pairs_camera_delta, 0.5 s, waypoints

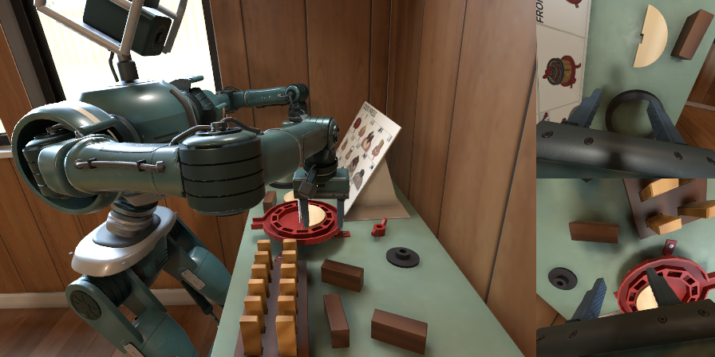R 121 94 701, 12 86 49, -97 1 23, 62. L 114 -80 1094, 10 95 29, -99 7 11, 69. Base. Camera 480, -10 -92 -38

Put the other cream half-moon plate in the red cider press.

R: position x=+12 y=+26 z=-168 rotation rx=-3.6 ry=+11.7 rz=+6.6 | L: position x=-31 y=+94 z=-35 rotation rx=-5.2 ry=+0.1 rz=+0.9 | base forward=+0 left=+0 turn_left=+0.0
